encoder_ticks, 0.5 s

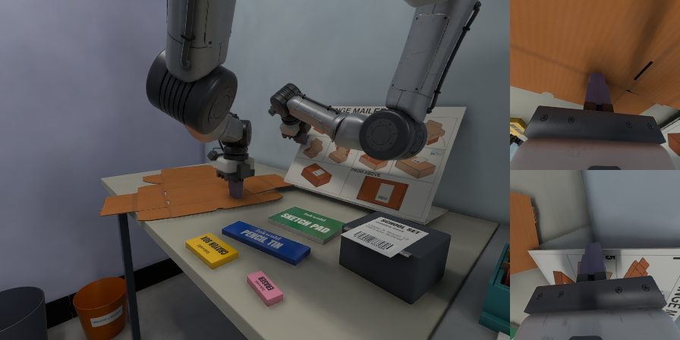R joints 6 -5 6 104 -45 -91 -17, 450 -358 157, 15 -66 -73, -2 -74 67, 0. L joints 35 -7 -63 54 27 -78 48, 469 -85 22, 4 0 -100, -11 -99 0, 0. Torso joints 498. Base. Camera -85 368 260, 70 -67 -23, -69 -72 1
2114,1993,2117,3229,1531,1013,1859,0,2449,1964,1332,2662,2352,1165,2589,0,498,0,0,2048

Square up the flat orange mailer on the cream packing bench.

2110,2000,2125,3226,1537,1021,1859,0,2486,1894,1322,2508,2317,1294,2552,0,498,0,0,2048
